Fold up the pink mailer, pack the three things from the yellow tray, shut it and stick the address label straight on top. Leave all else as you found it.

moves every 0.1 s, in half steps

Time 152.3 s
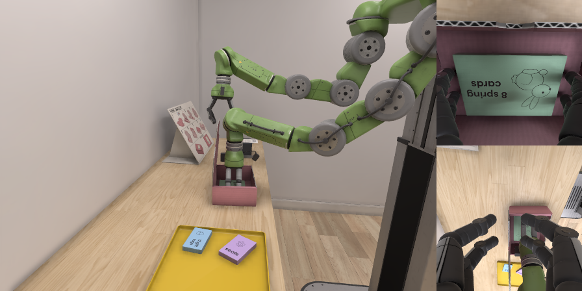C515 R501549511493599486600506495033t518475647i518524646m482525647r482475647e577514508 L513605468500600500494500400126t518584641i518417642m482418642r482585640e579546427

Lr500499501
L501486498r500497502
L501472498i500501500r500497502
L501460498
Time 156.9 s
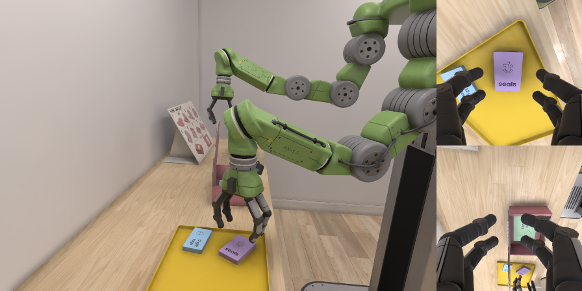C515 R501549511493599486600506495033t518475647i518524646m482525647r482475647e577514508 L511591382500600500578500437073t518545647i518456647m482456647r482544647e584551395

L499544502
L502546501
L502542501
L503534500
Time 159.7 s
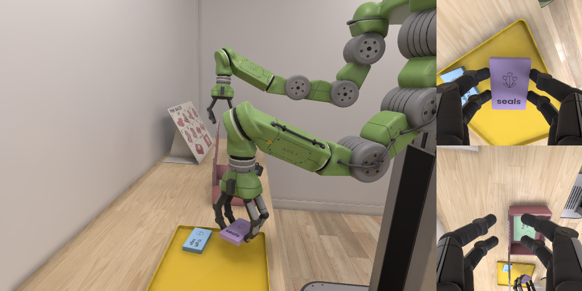C515 R501549511493599486600506495033t518475647i518524646m482525647r482475647e577514508 L511591382500600500577500436050t518534647i518467646m482467647r482534647e584551395

L503488524500508500500
L505480552500516500500
L506474572500520500500
L505472584500524500500
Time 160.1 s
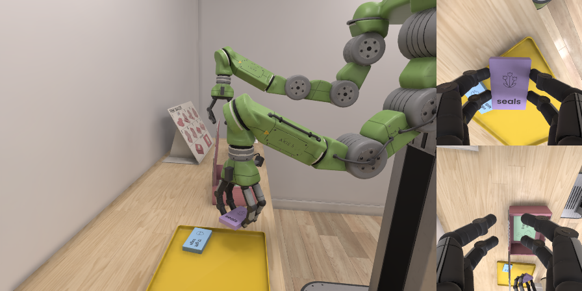C515 R501549511493599486600506495033t518475647i518524646m482525647r482475647e577514508 L511587394500600500569500427050t518534647i518467646m482467647r482534647e584550398

L505470594500526500500
L506472597500528500500
L505478598501528498500
L505484601501530498500
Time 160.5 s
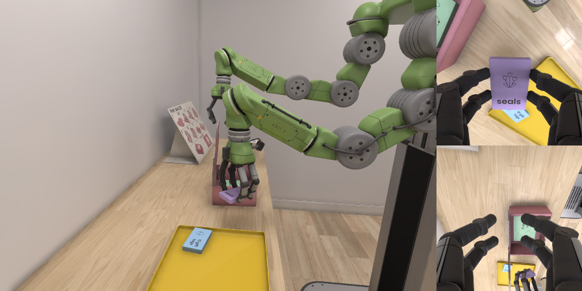C515 R501549511493599486600506495033t518475647i518524646m482525647r482475647e577514508 L512582416500600499552499415050t518534647i518467646m482467647r482534647e584547405

L505488601502530501500
L505492601502530501500
L505492601503528500500
L505492601501528498500
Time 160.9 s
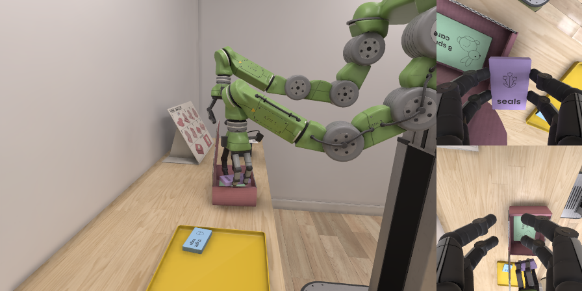C515 R501549511493599486600506495033t518475647i518524646m482525647r482475647e577514508 L512581439500600499531499405050t518534647i518467646m482467647r482534647e581545414

L506494599500530500500
L506494599502530501500
L507494602502528501500
L506494599502528501500
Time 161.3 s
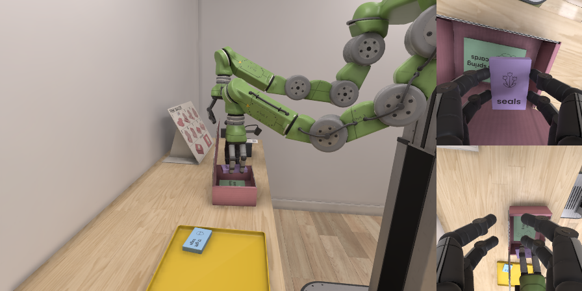C515 R501549511493599486600506495033t518475647i518524646m482525647r482475647e577514508 L513580461500600499509499400050t518534647i518467646m482467647r482534647e577542424

L504506596502528501500
L504522586503526500500
L504548554503516500500
L502568521502506501500
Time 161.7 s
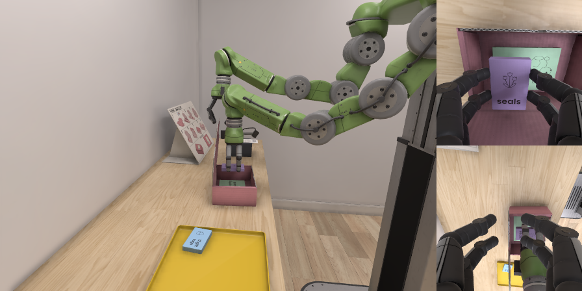C515 R501549511493599486600506495033t518475647i518524646m482525647r482475647e577514508 L513588477501600499494499400050t518534647i518467646m482467647r482534647e574540434

L503568502
L502558494503500502500
L502544494
L502530497
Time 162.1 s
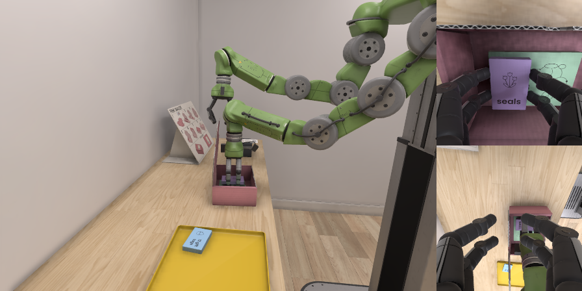C515 R501549511493599486600506495033t518475647i518524646m482525647r482475647e577514508 L513599477500600500493500400050t518534647i518467646m482467647r482534647e576543433

L502514497
hold
hold
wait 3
R501498496 L501500496
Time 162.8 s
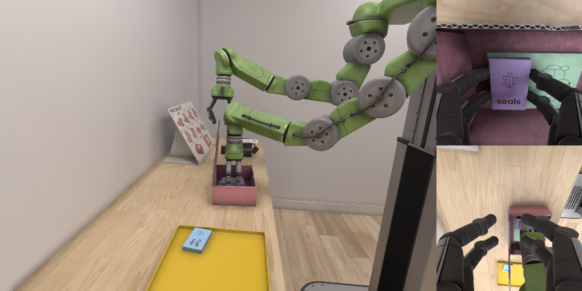C515 R501549511493599486600506495033t518475647i518524646m482525647r482475647e577514508 L513601477500600500493500400050t518534647i518467646m482467646r482533646e576544432

L502500494
R502498497
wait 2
Lt500494499i500510498m500510498r500490498
Lt500498500i500503500m500503500r500497500
Lt500501500i500499500m500499500r500501500
Lt500501500i500499500m500499500r500501500
Lt500502500i500498500m500499500r500502500
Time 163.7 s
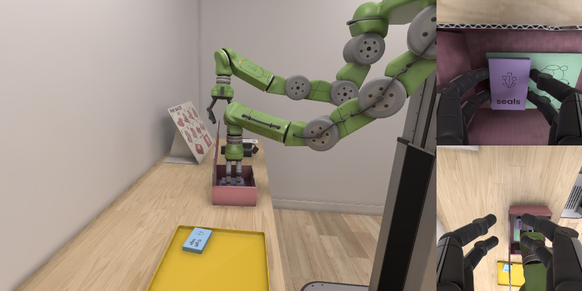C515 R501549511493599486600506495033t518475647i518524646m482525647r482475647e576514508 L513601477500600500493500400054t518535647i518465647m482465647r482534646e576544432

Lt500503500i500498500m500498500r500503500
L501500498t500506500i500495500m500494500r500507500
Lt500506500i500494500m500493500r500509500
Lm500495500r500510500
Lm500496500r500509501
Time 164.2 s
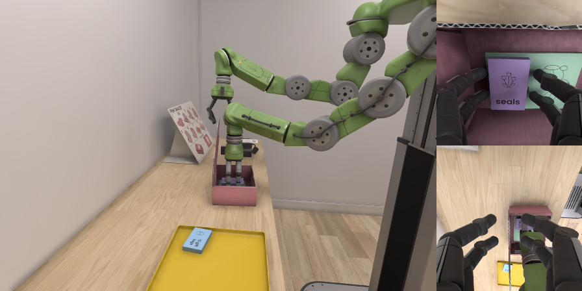C515 R501549511493599486600506495033t518475647i518524646m482525647r482475647e576514508 L513601477500600500493500400065t518541647i518460647m482460647r482540646e576544432

L503496500i500498500m500496500
L503482500i500498500r500505501
L501466498
L501446498r500497500
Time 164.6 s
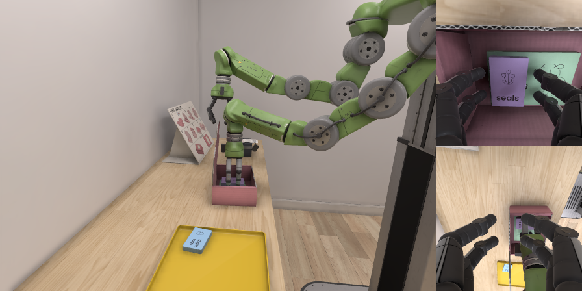C515 R500549511493599486600506495033t518475647i518524646m482525647r482475647e576514508 L513597477500600500493500400067t518542647i518458647m482458647r482546647e576543432

L502436494r500496500
L500438468500494500500m500501500
L499448438498484499500
L499468414498478499500
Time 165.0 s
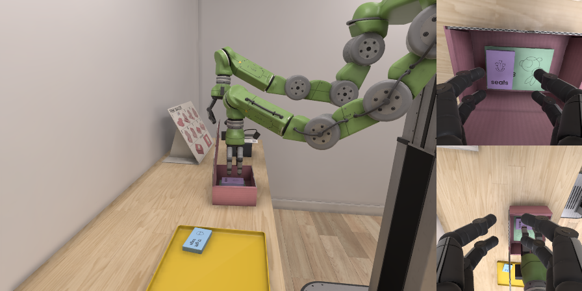C515 R501549511493599486600506495033t518475647i518524646m482525647r482475647e576514508 L513586472499600500497500400068t518542647i518458647m482457647r482543647e576542430

L498488398500476500500
L498496391500474500500
L498498391498474499500
L498498391498474499500
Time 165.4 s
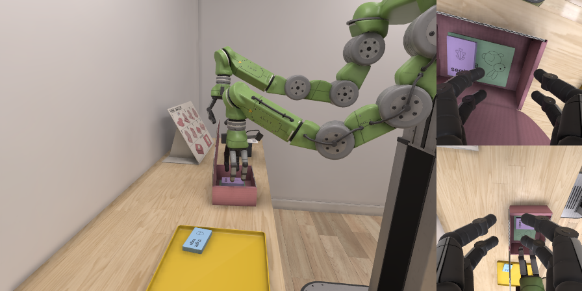C515 R501549510493599486600506495033t518475647i518524646m482525647r482475647e576514508 L512583448499600501518501402068t518542647i518458647m482458647r482543647e580546419

L498498391498474499500
L498496391498474499500
L495496394498474499500
L492498399498470499500
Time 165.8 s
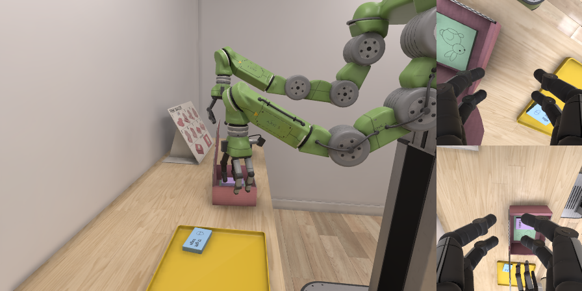C515 R501549510493599486600506495033t518475647i518524646m482525647r482475647e576514508 L512582425500600501537501407068t518542647i518458647m482458647r482543647e582547409

L485498409498468499500
L475498431498466499500
L464498453497464500500
L460498463499462502500
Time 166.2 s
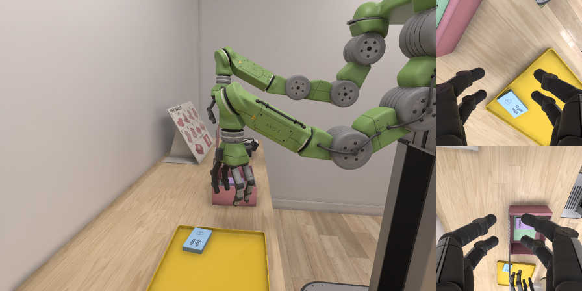C515 R501549510493599486600506495033t518475647i518524646m482525647r482475647e576514508 L506582409500600500560500420068t518542647i518458647m482458647r482543647e578546404

L460498463499462502500
L462498464499462502500
L463496462499462502500
L462496464499464502500
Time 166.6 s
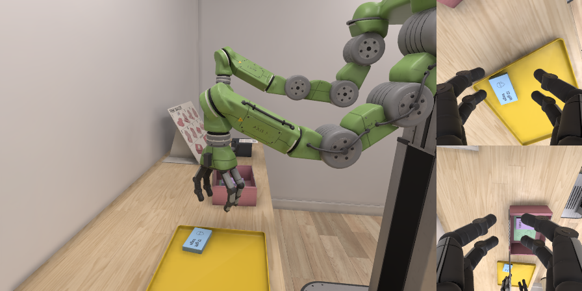C515 R500549510493599486600506495033t518475647i518524646m482525647r482475647e576514508 L497582400500600500580500440068t518542647i518458647m482458647r482543647e570545401

L462498464500464500500
L465498466502466501500
L468502468500468503500
L476516476499476502500
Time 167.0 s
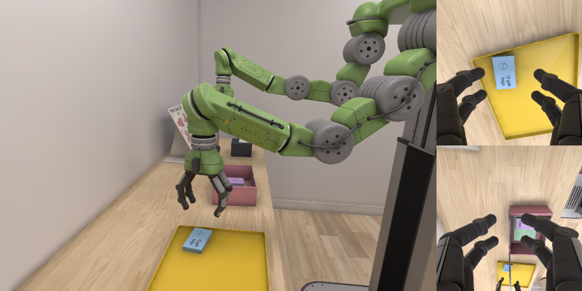C515 R500549510493599486600506495033t518475647i518524646m482525647r482475647e577514508 L488583393500600500593500464068t518542647i518458647m482458647r482543647e563540397

L485530483499484502500
L495522494499492502500
hold
hold
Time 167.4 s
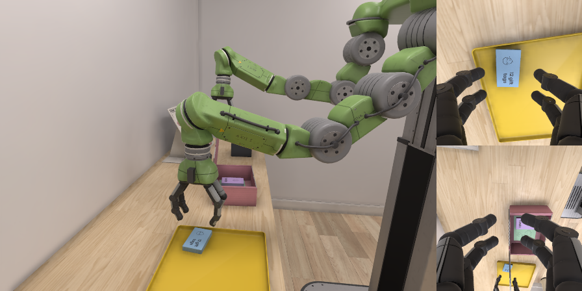C515 R500549510493599486600506495033t518475647i518524646m482525647r482475647e577514508 L486587391500600500596500471068t518542647i518458647m482458647r482543647e562540396

hold
L503498500
hold
R503500502
hold
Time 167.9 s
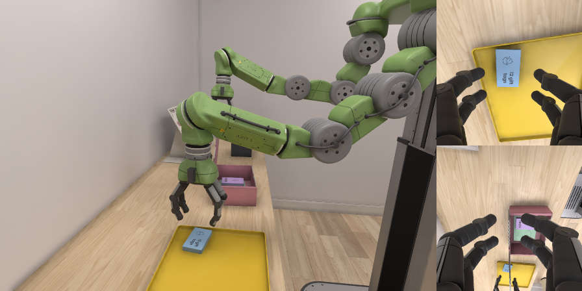C515 R501549511493599486600506495033t518475647i518524646m482525647r482475647e577514508 L486587390500600500596500471068t518542647i518458647m482458647r482543647e562540396

hold
hold
L503512500
L503528500
L503540500
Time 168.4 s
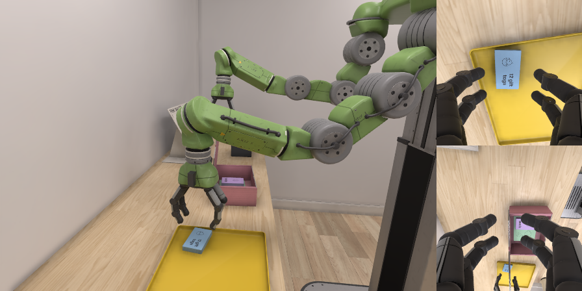C515 R501549511493599486600506495033t518475647i518524646m482525647r482475647e577514508 L486590390500600500596500470068t518542647i518458647m482458647r482543647e562541396

L500544500
L502544501
L503540500
L503534500
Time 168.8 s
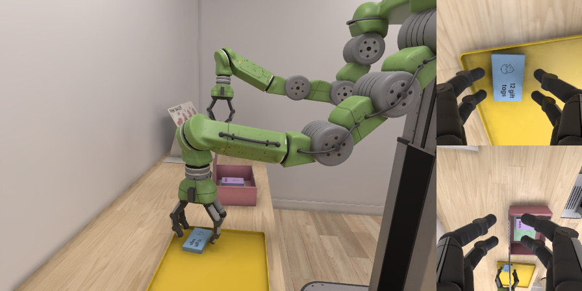C515 R501549511493599486600506495033t518475647i518524646m482525647r482475647e577514508 L486600390500600500596500470068t518542647i518458647m482458647r482543647e563542396

L503524500
L502510501
hold
hold
L504498501
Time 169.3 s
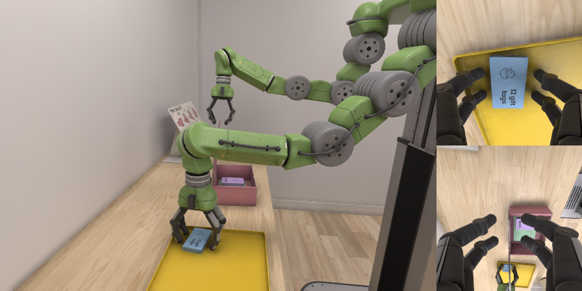C515 R501549511493599486600506495033t518475647i518524646m482525647r482475647e577514508 L486604390500600500596500471068t518542647i518458647m482458647r482543647e563542396

Lr500499500
Lt500494500i500506500m500505500r500495500
Lt500489500i500511500m500511500r500489500
Lt500488500i500512500m500512500r500488500
Lt500489500i500512500m500512500r500488500
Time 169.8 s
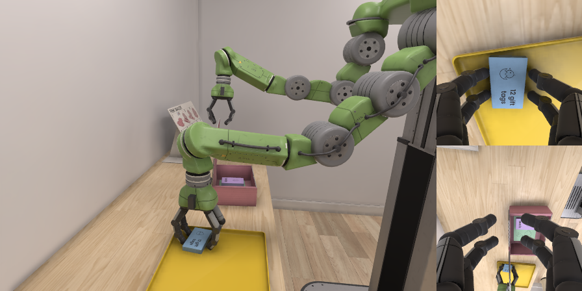C515 R501549511493599486600506495033t518475647i518524646m482525647r482475647e577514508 L486604390500600500596500470053t518534647i518464647m482464647r482536647e563542396

Lt500495500i500505500m500505500r500494500
Lt500498499i500502499m500502499r500498499
Lt500495498i500508498m500508498r500493498
Lt500491498i500513497m500513497r500488497
Lt500489497i500515496m500515496r500486496
Li500515497r500486497
hold
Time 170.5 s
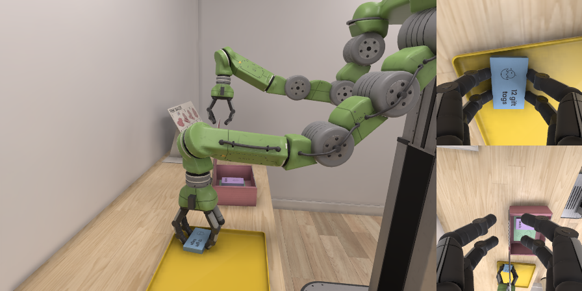C515 R501549511493599486600506495033t518475647i518524646m482525647r482475647e577514508 L486604390500600500596500470044t518529646i518469646m482469646r482530646e563542396

L503494500m500514497
L503484500
L502470501
L502454501
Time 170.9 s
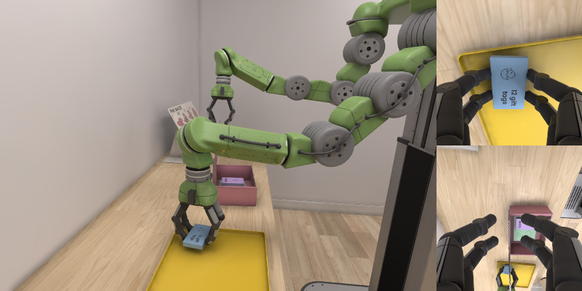C515 R501549511493599486600506495033t518475647i518524646m482525647r482475647e577514508 L486601390500600500596500471044t518529646i518469646m482469646r482530646e563542396

L503440500
L503446500
L502474501
L502494501
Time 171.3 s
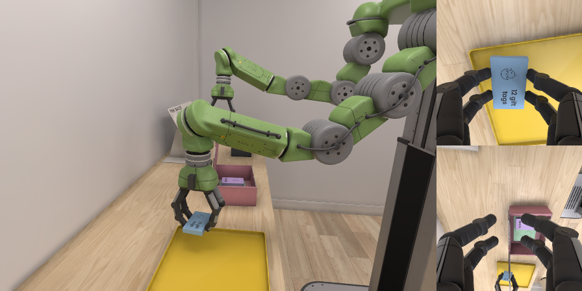C515 R501549511493599486600506495033t518475647i518524646m482525647r482475647e577514508 L486591390500600500596500471044t518529646i518469646m482469646r482530646e562541396

hold
hold
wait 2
L503496502
hold
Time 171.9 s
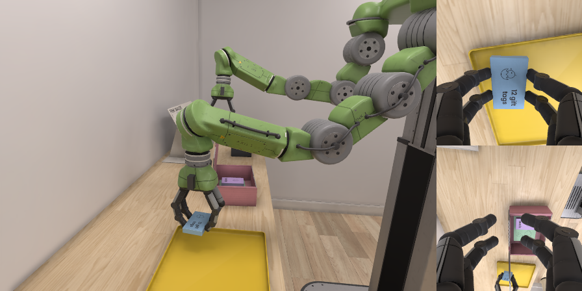C515 R501549511493599486600506495033t518475647i518524646m482525647r482475647e577514508 L486591391500600500596500471044t518529646i518469646m482469646r482530646e562541396

hold
hold
L505490506500508500500
L508480513500518500500
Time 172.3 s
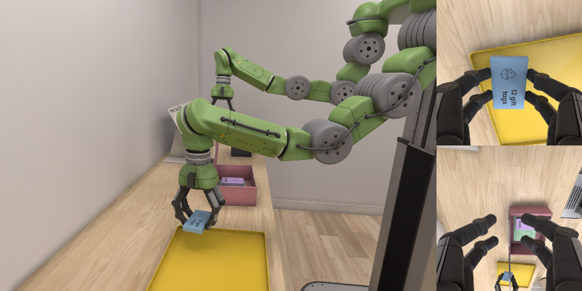C515 R501549511493599486600506495033t518475647i518524646m482525647r482475647e577514508 L486590392500600500594500466044t518529646i518469646m482469646r482530646e562541397

L510474517500526500500
L512472518500532500500
L511468520500534500500
L514470522500536500500
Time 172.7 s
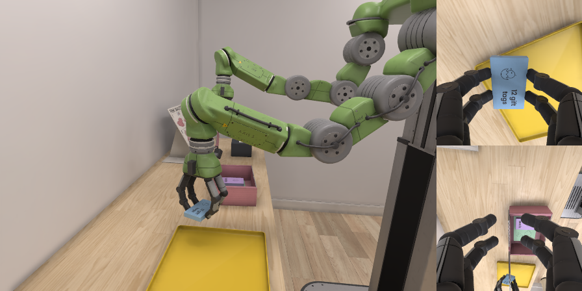C515 R501549511493599486600506495033t518475647i518524646m482525647r482475647e577514508 L488585395500600500585500448044t518529646i518469646m482469646r482530646e563541398

L522474528500536500500
L534480531501536498500
L544486535501536498500
L551490538500536500500
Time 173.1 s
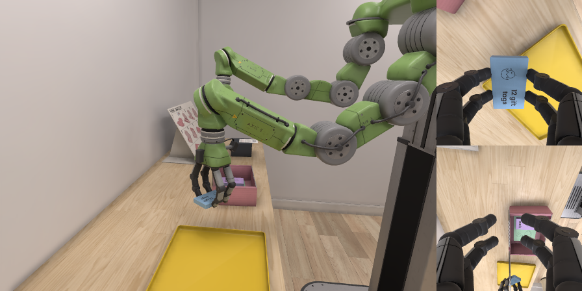C515 R501549511493599486600506495033t518475647i518524646m482525647r482475647e577514508 L495580403499600500565500424044t518529646i518469646m482469646r482530646e568543401

L555494541498538499500
L555494541498538499500
L555494541501536498500
L551494545501536498500
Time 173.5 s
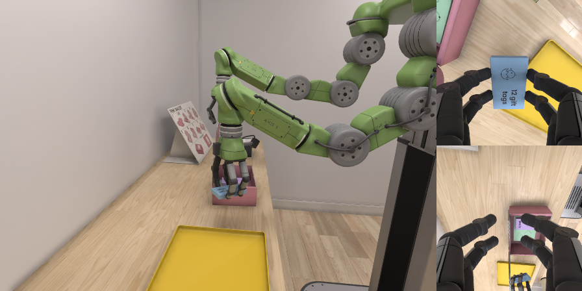C515 R501549511493599486600506495033t518475647i518524646m482525647r482475647e577514508 L507579412499600500541500409044t518529646i518469646m482469646r482530646e578545405

L540494562500536497500
L527496580500534497500
L514498595500530500500
L507500602500526500500
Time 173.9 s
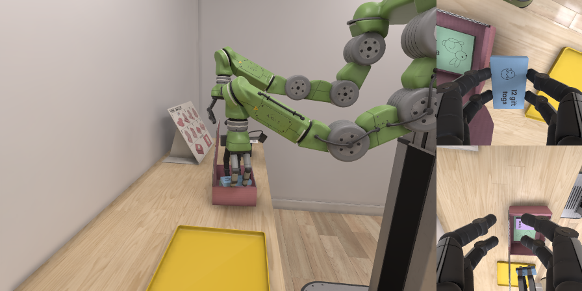C515 R501549511493599486600506495033t518475647i518524646m482525647r482475647e576514508 L512579431500600499517499401044t518529646i518469646m482469646r482530646e582544411

L504500603501526498500
L505500601503526500500
L504510596502524501500
L504526586502522501500
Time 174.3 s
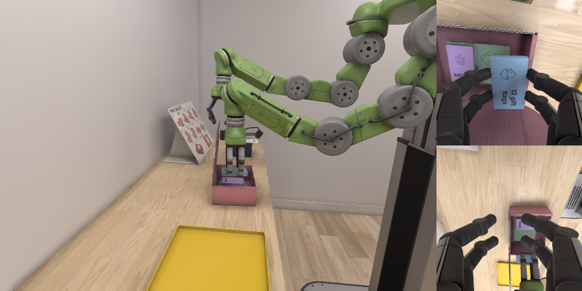C515 R501549511493599486600506495033t518475647i518524646m482525647r482475647e577514508 L512581453500600499498499400044t518529646i518469646m482469646r482530646e578543420

L503550556502514501500
L503568524502506501500
L503570502
L502558497
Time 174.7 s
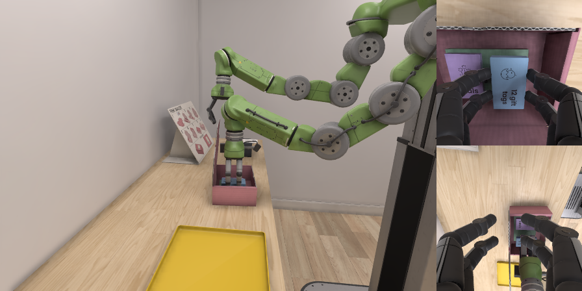C515 R501549511493599486600506495033t518475647i518524646m482525647r482475647e577514508 L512595458500600499493499400044t518529646i518469646m482469646r482530646e579547423

L501544496
L502530497
L502514497
hold
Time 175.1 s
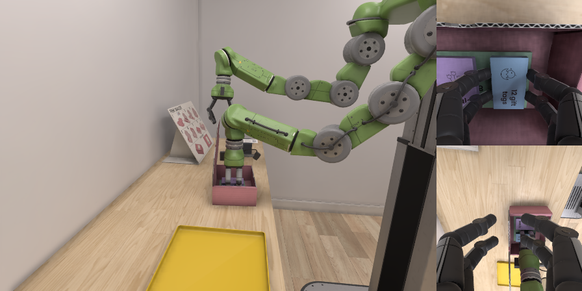C515 R501549511493599486600506495033t518475647i518524646m482525647r482475647e577514508 L512601458500600499493499400044t518529646i518469646m482469646r482530646e580549423

hold
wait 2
L502500497
R502496497 L501500496
hold
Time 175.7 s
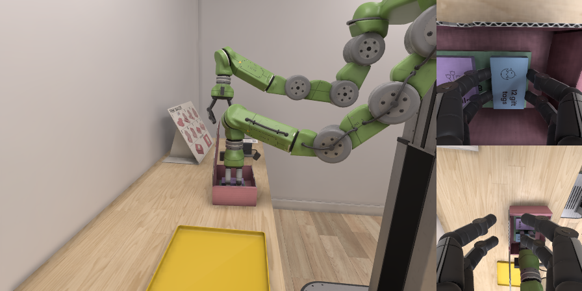C515 R501549511493599486600506495033t518475647i518524646m482525647r482475647e577514508 L512601458500600500493500400044t518529646i518469646m482469646r482530646e580549422

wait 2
Lt500495499i500507499m500507499r500493499
Lt500501500i500501500m500501500r500499500
Li500499500m500499500r500501500
Lt500501500i500498500m500498500r500501500
Lt500501500i500497500m500498500r500502500
Lt500502500i500497500m500497500r500502500
Lt500506500i500494500m500494500r500505500
